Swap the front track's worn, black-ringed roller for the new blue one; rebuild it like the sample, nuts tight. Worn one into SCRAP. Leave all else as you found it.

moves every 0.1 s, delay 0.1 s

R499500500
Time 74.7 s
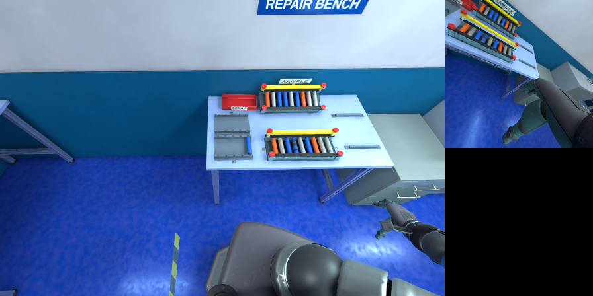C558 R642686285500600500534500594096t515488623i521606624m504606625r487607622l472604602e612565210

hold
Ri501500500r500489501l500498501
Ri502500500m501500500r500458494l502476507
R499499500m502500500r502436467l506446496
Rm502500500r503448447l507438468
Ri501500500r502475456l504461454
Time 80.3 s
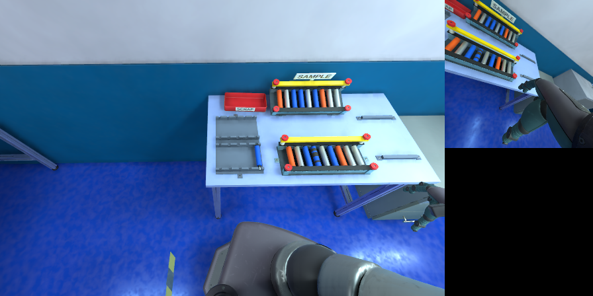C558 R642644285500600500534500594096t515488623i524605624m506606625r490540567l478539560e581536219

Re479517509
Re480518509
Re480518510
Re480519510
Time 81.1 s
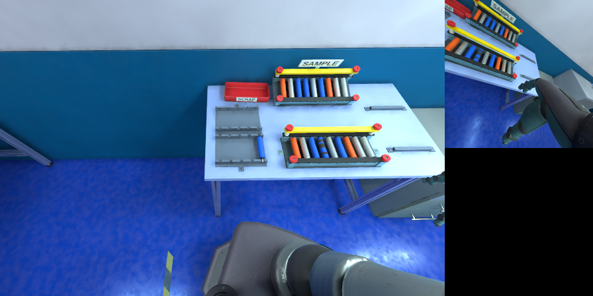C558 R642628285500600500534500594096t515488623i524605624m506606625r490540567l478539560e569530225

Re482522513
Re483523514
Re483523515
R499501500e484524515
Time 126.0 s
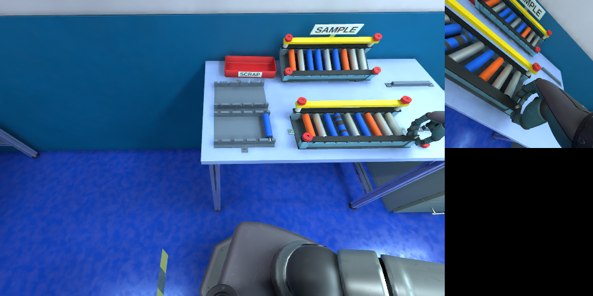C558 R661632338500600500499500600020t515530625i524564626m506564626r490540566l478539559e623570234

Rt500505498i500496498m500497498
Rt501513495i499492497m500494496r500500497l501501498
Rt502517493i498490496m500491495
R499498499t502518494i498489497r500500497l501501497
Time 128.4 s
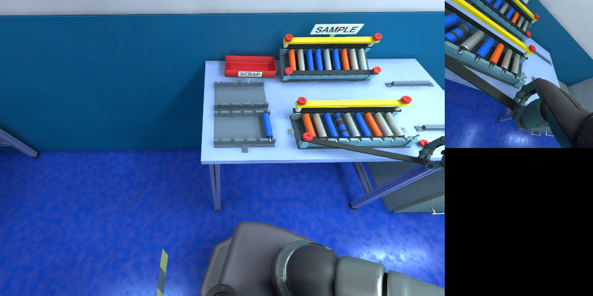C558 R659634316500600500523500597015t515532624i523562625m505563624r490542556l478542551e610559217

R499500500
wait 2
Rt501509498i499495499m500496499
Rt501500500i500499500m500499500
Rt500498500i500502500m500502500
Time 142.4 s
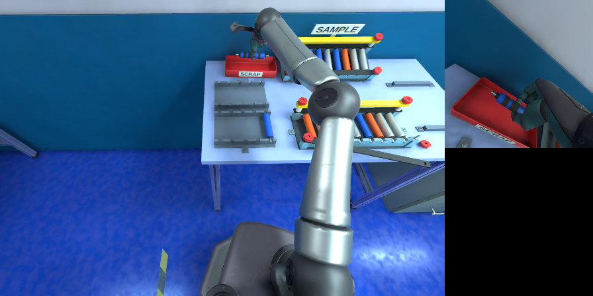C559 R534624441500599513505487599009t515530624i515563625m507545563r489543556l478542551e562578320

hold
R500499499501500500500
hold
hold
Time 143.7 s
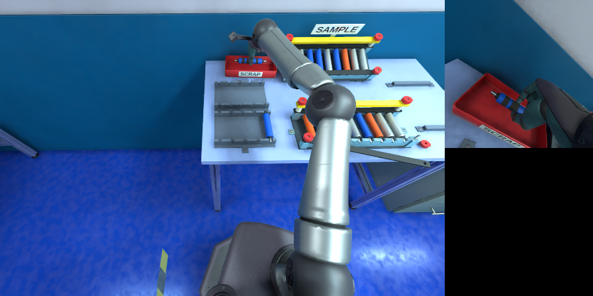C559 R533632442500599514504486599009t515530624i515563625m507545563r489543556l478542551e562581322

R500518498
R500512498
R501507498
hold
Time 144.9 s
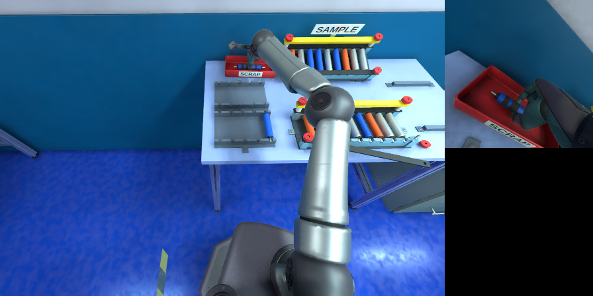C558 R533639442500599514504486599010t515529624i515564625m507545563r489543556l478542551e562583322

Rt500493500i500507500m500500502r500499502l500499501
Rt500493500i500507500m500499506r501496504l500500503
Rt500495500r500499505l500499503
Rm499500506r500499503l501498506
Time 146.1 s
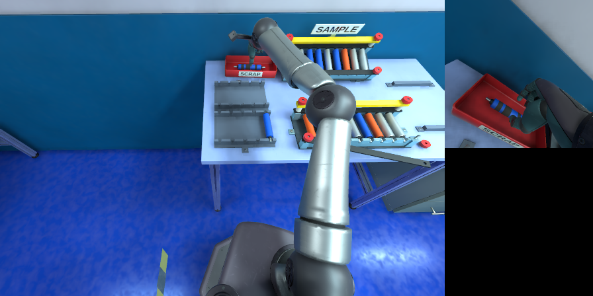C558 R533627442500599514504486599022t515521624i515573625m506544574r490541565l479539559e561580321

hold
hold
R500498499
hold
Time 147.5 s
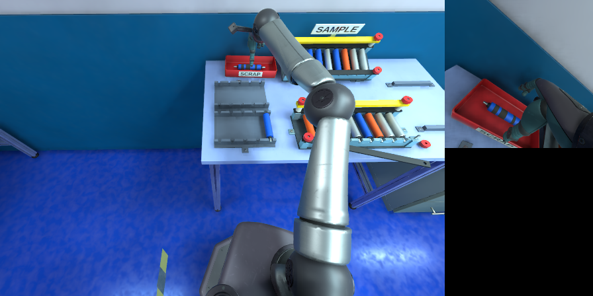C559 R533624442500599514504486599096t515489623i523605625m506603626r490540566l479539560e560579321

hold
R501498498500501500500t500502501i500498501m500499500
R501498494500503500500t500517501i500486501m500488499
R502498487499506501500t500516501i500489501
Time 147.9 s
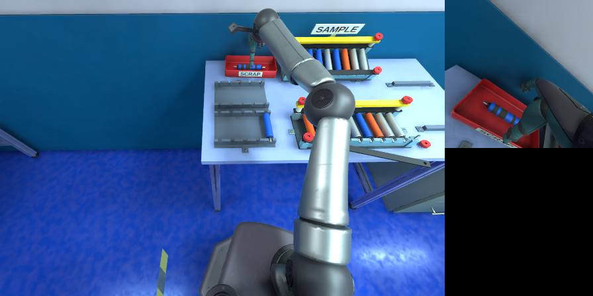C559 R533624441500599514504486599096t515489623i524605625m506605626r490540566l479539560e560579321

R503498476499511502500t501512501i500489500m500489500
R504498466498516502500t501505500i500491499m500488500
R505498457498521503500t500506499i500489500m500488500e507459476
R506498453498523503500t500500498i500489500m500488500e503460474
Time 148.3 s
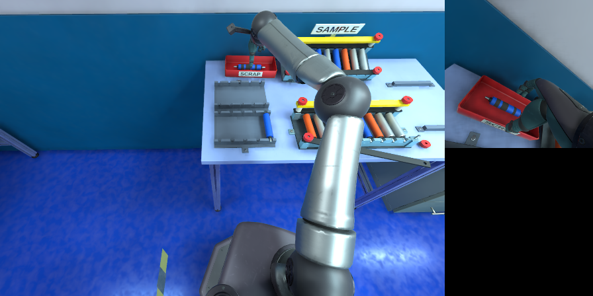C559 R534624433500599513520488597066t515506625i523586625m506586625r490540566l479539560e563569315

R507499451498525503500t500507499i500488500m500488500e500462474
R507498451497525502500t500509500i500489500m500489500
R508498450497525502500t500510500i500495500m500495500
R507498450497525502500t500511500i500497500m500496500
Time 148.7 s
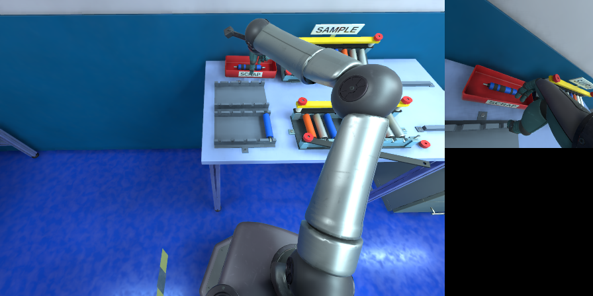C558 R535624419500599511542490590046t515513625i523574625m506574625r490540566l479539560e563560309

R506498450497525502500t500503499i500497499m500497499
R506498451497525502500t500502500i500499500m500499500
R506498451497525502500t500504499i500497499m500497499
R506498451497525502500t501513498i500494499m500494499r500500497l500500498
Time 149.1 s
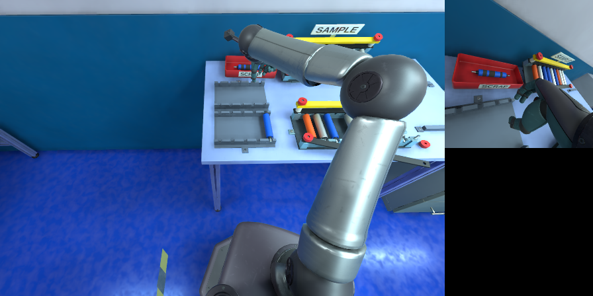C558 R538624404500600508565494575038t515519624i523572625m506572625r490540566l479539560e560550301

R506498450497525502500t500504500i500499500m500499500r499500500l500499500e494485482
R506498451497525502500t500498501i500503501m500503501r500500501
R506498451497525502500i500504501l500500501
R505498451497525501500
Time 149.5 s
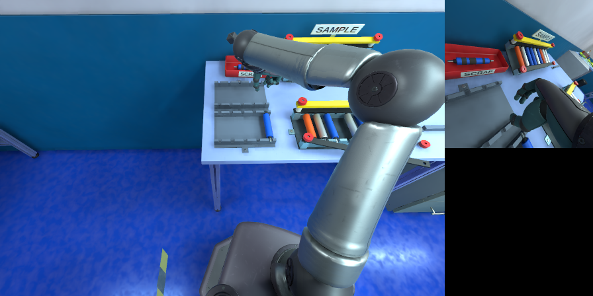C558 R540623387500600506585497552034t515522625i524572625m506572625r490540566l479539560e557543293

R505498451497525501500
R505498450497525501500
R505498451497525501500
R506499451497525501500
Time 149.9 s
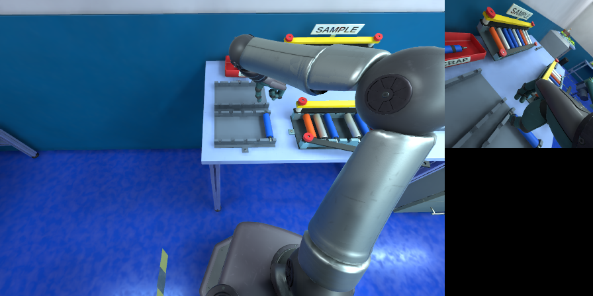C558 R541623373500600504595499530036t515521625i524572625m506572625r490540566l478539560e556540288

R505502456497522500500e499494490
R504507462497519500500
R503514473497514500500
R502518483
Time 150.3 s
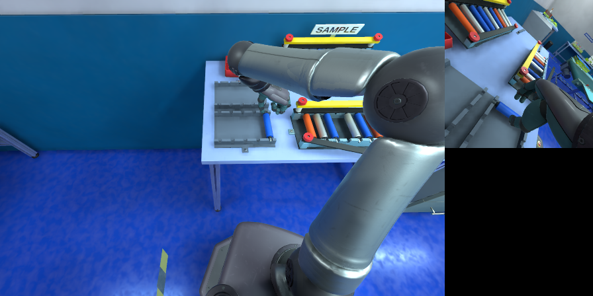C558 R543625359500600501600500505036t515521625i524572625m506572625r490540566l478539560e555537284

R501515491
hold
hold
hold
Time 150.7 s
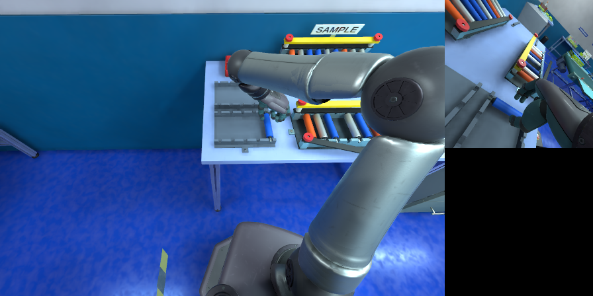C558 R543628357500600500600500501036t515521625i524572625m506572625r490540566l478539560e555538285

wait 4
R500502499
R500504499
R500509499
R501512498
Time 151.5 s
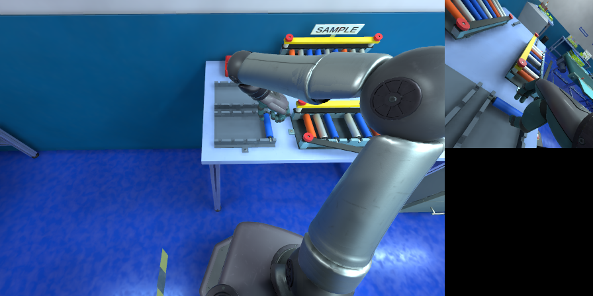C558 R543629357500600500600500501036t515521625i524572625m506572625r490540566l478539560e555538285

R501515498501501501500
R501516498
R500516498
R500515499500500500500
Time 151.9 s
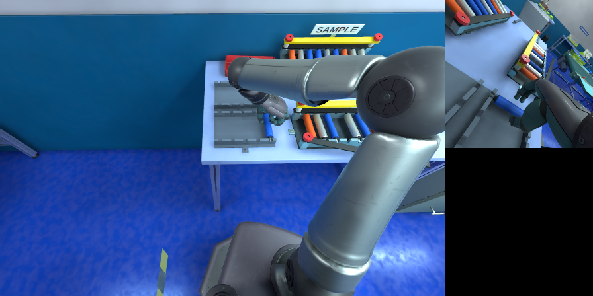C558 R543633357500600500600500501036t515521625i524572625m506572625r490540566l478539560e555539287

hold
R501505499
hold
hold
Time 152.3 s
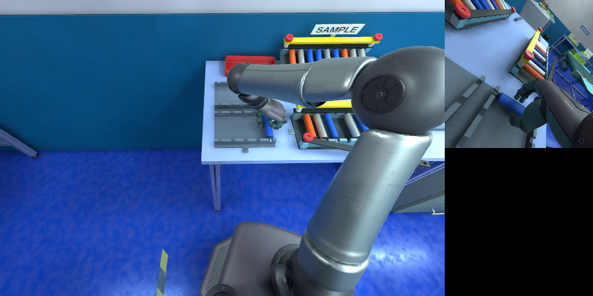C558 R543637357500600500600500501036t515521625i524572625m506572625r490540566l478539560e555540289

hold
R500499499t500508500i500494500m500494500
Rt500514500i500488500m500488500
Rt500514500i500488500m500488500
Rt500502499i500496500m500497500
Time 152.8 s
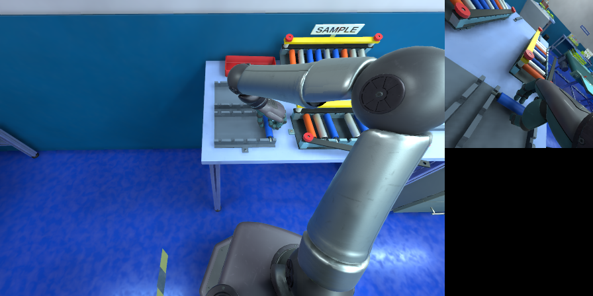C558 R543638356500600500600500501024t515527625i524567626m506567626r490540566l478539560e555540289

Rt501509496i499497498m500498497r500500498l500500499
Rt501517494i499494497m500494496r500500497l501500497
R500499499t502522492i498491496m500491495
R501497499m500491497r500500497l501501497
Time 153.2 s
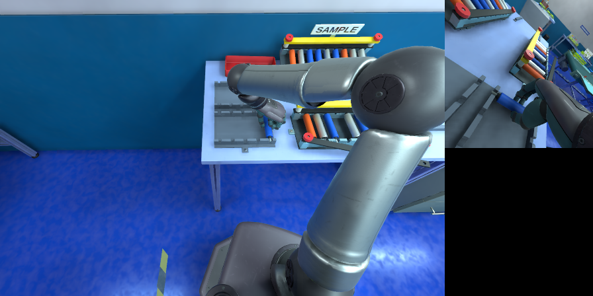C558 R543638356500600500600500501019t515531624i524564625m506565625r490540565l478539559e554540289

R501494499i499489497r500500497l501501497
R501488497t502519494i499489497
R501483495m499490496r500500497l500500498
R501478490
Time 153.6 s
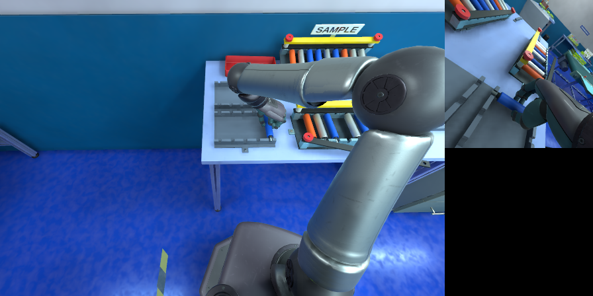C558 R543636356500600500600500501018t515532624i524565625m506565625r490540561l479540555e554540288

R501474484499500500500r500501497l500500498
R502471477498500500500
R505471473497500500500e503486470
R513475474r499501498l500501499e505487470
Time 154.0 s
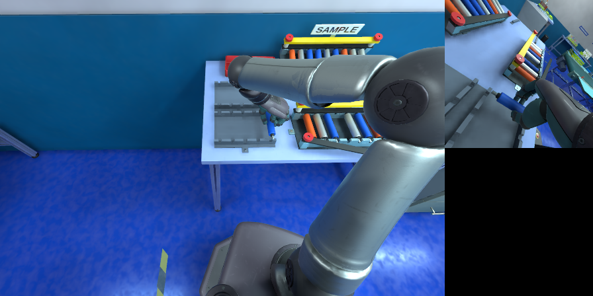C558 R543628351500600499600500501018t515531624i524564625m506564625r490541558l479540553e554535279

R523480478497500500500
R536487485
R546492491498500500500r500501499l500501499
R554497496498500500500
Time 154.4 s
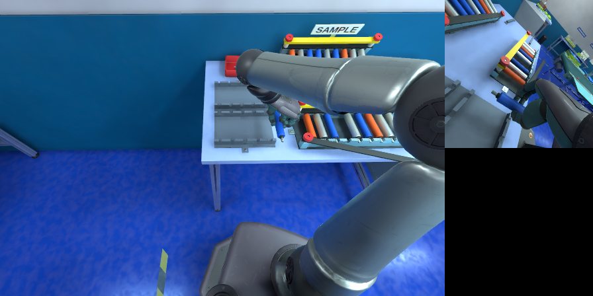C558 R549622346500600497600500501018t515531624i524564625m506564625r490542557l478541552e556532272

R558499498498500500500
R560500499
R561500499498500499500
R561500499
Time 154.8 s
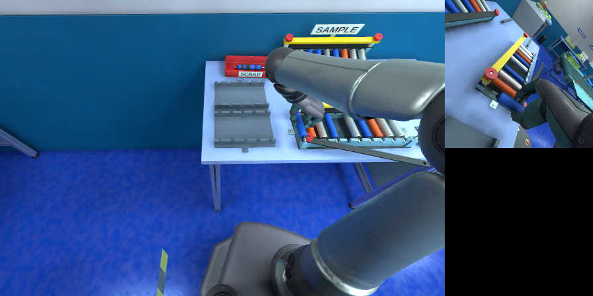C558 R568622345499600494600501501018t515531624i524564625m506564625r490542556l478542551e559531267

R561500500498500499500
R560501499498500500500
R560501500
R557502500498500500500e517504504
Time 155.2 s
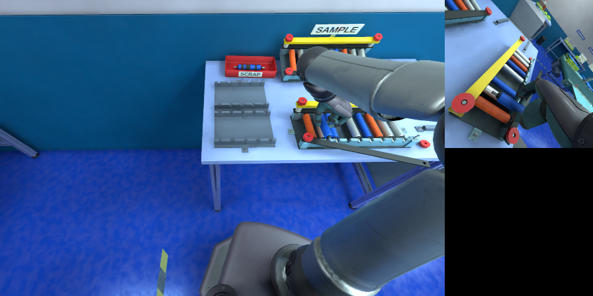C558 R587622345500600491600501501018t515531624i524564625m506564625r490542556l478542551e562531267

R552504501e518506507
R542509502498500500500
R531513504498500499500
R518517505497500499500
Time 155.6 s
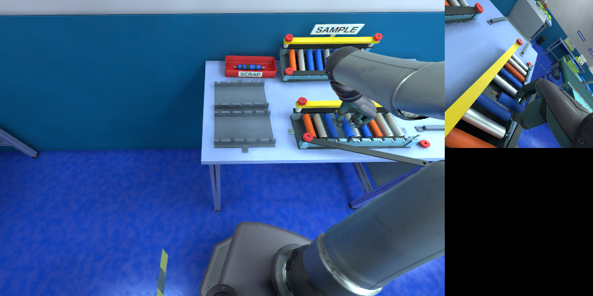C558 R603624346499599489600501501018t515531624i524564625m506564625r490542556l478542551e567533269

R509518505
R503517504
R501515502499500500500
hold
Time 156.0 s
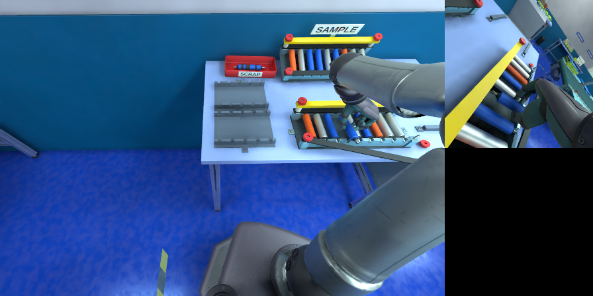C558 R607629347500599487600500501018t515531624i524564625m506564625r490542556l478542551e570535274

R500505500
hold
hold
hold
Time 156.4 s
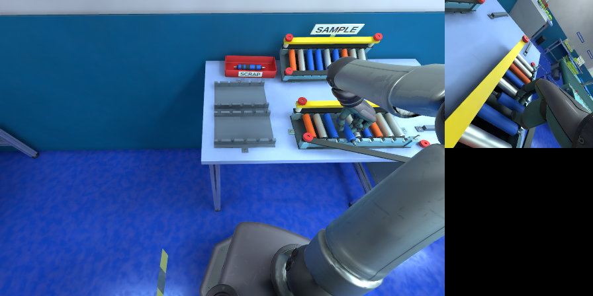C558 R607632347500599486600500501018t515531624i524564625m506564625r490542556l478542551e570536275

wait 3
R499499502
R499499506
R499500508
R500500508501500500500
R500499506
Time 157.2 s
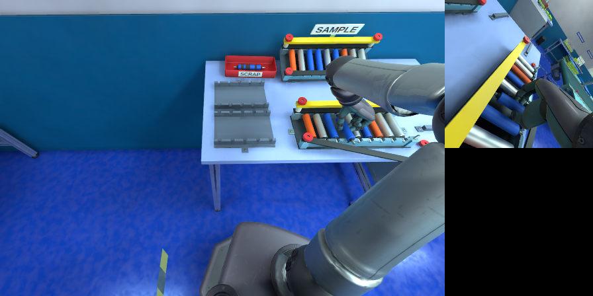C558 R606631349500599486600500501018t515531624i524564625m506564625r490542556l478542551e571536276

R500498504502500500500
R500498504
R500499506
hold
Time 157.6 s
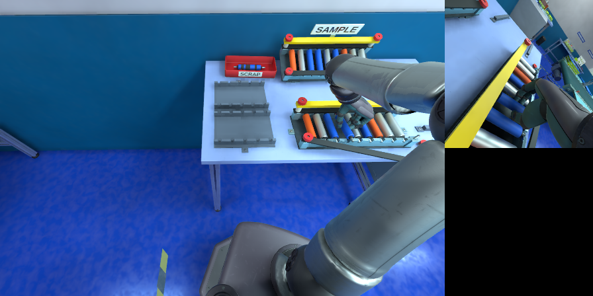C558 R606631351500599488600500501018t515531624i524564625m506564625r490542556l478542551e571537277

hold
hold
hold
R500501499
R500503499501500500500
